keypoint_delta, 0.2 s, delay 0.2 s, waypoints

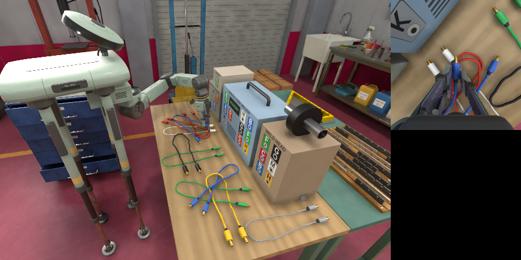R 60 663 1033, 14 99 -9, -54 0 -84, 17. Base. Camera 1549, 0 57 82, 100 0 0

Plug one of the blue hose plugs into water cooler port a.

R488491589500498508536498530 B499500500
